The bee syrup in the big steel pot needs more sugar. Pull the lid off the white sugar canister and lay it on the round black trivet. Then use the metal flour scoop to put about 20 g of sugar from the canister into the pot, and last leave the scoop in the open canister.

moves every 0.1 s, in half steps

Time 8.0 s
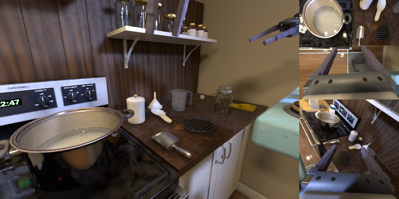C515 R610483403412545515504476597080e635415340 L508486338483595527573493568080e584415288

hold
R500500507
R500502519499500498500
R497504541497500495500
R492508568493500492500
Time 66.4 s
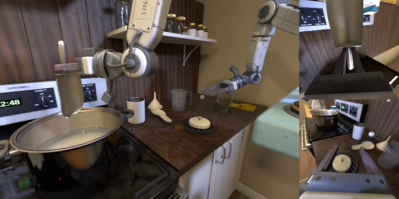C515 R574544432406532494493499600070e636451421 L435504353408507539461500408016e521432316

L479492573483510459500
L497494600483518464500
L516496624484522470500
L531496638487526478500
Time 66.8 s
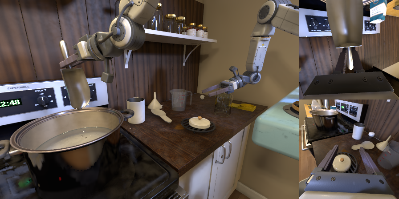C515 R574544432406532494493499600070e636451421 L432503364414527543455500411016e528428317

L545498646490528483500
L555498647494528490500
L561500645496528493500
L567500644499528498500
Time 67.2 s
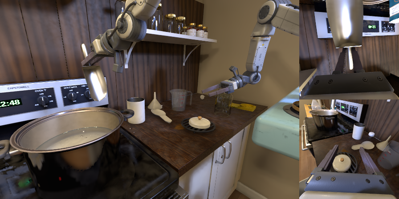C515 R574544431406532494493499600070e636451421 L440502390425538554442500419016e531428324

L571502642500528500500
L574504640501528502500
L574506640501528502500
L576510639504528502500
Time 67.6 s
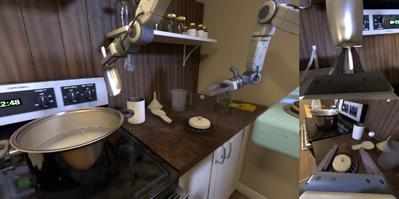C515 R574544432406532494493499600070e636451421 L450503409432538563432500427016e533431332

L576514639505526504500
L577520636505524504500
L573528634505524504500
L566540630505522504500
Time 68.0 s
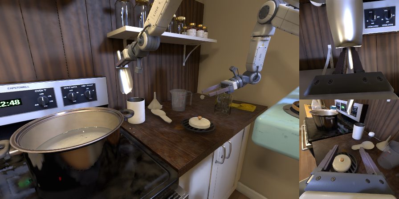C515 R574544432406532494493499600070e636451421 L463506433442535574421500438016e534437342

L559554626504520502500
L548572611503516501500
L538588594502514499500
L524604567499510498500
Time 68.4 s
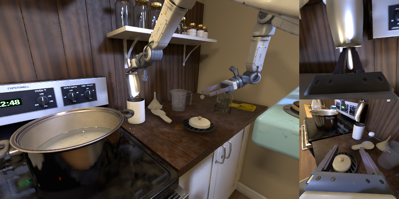C515 R574544432406532494493499600070e636451421 L471516452449533580416500446016e533449353

L513616546496506498500
L505620525493504497500
L502618511491502496500
L501606502490500494500
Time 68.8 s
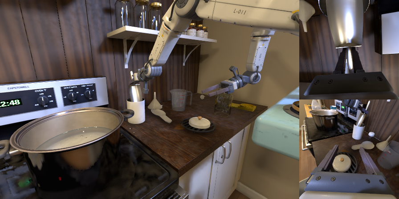C515 R574544432406532494493499600070e636451421 L472532458452535580414500449016e531462360

L502590496491500493500
L505574492492500495500
L504560491492500495500
L504546491
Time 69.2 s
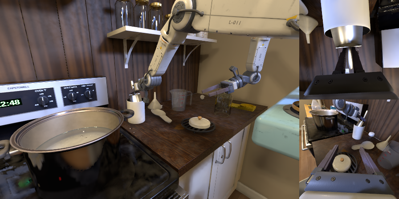C515 R574544432406532494493499600070e636451421 L473547457453541578414500449016e529469363

L505536492
L503526493
L502518496499500498500
hold
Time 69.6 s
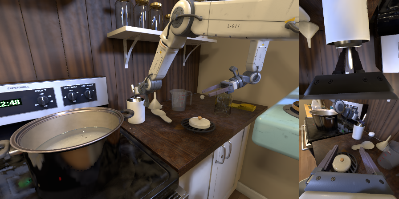C515 R574544432406532494493499600070e636451421 L473552456454542578414500449016e529472363

hold
hold
L502502499
hold
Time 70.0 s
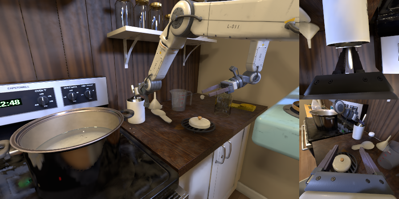C515 R574544432406532494493499600070e636451421 L473553456454543578414500449016e529472364

hold
hold
hold
L502502499500500500510
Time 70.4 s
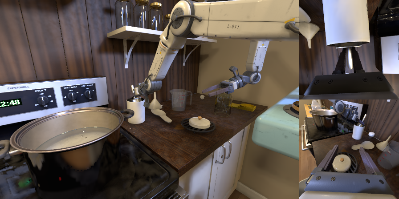C515 R574544432406532494493499600070e636451421 L473553456454543578414500449016e529472364

hold
L500498500
hold
L499496498
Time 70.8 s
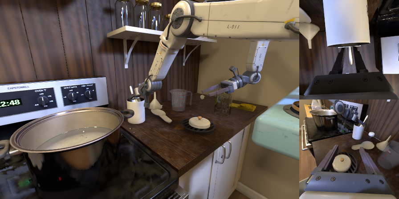C515 R574544432406532494493499600070e636451421 L474553456454543578414500449026e529472364

L503492493
L507486484
L513476476
L522466463498498501505
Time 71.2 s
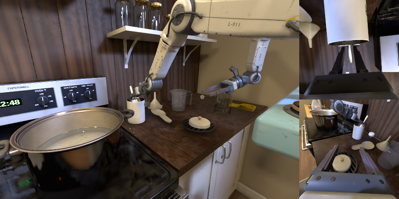C515 R574544432406532494493499600070e636451421 L474551454454543578414500449026e529469363

L530452449495498499500
L540442434489500493521
L548434420481500488500
L553434410476500484518
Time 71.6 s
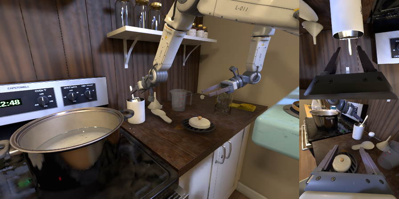C515 R574544432406532494493500600070e636451421 L480543445455547575414500449052e532456358

L556440406474500483500
L553452413475500485500
L542466430478500487500
L530478452
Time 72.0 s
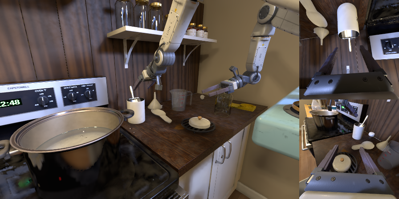C515 R574544432406532494493499600070e636451421 L488535432459560568414500448070e538440348

L517488474492500495500
hold
L501498495497500499500
hold
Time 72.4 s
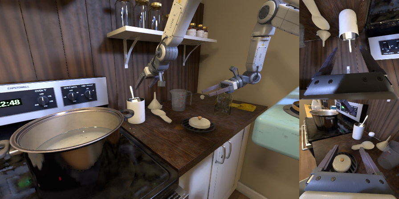C515 R574544432406532494493500600070e636451421 L490533428460563566414500448070e540437345

hold
hold
hold
hold
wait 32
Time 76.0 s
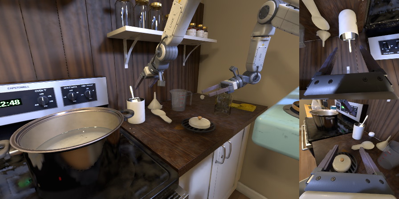C515 R574544432406532494493499600070e636451421 L490533428460564566414500448070e540437345

hold
hold
hold
hold
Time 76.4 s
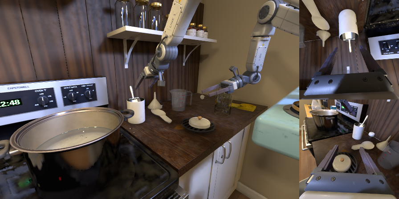C515 R574544432406532494493499600070e636451421 L490533428460564566414500448070e540437345

hold
hold
hold
hold
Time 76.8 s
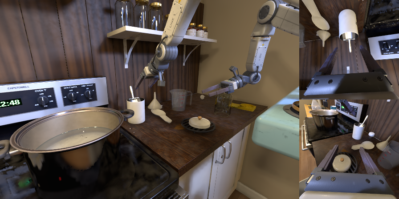C515 R574544432406532494493499600070e636451421 L490533428460564566414500448070e540437345

hold
hold
hold
hold
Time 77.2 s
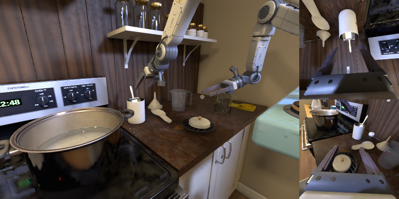C515 R574544432406532494493499600070e636451421 L490533428460564566414500448070e540437345

done
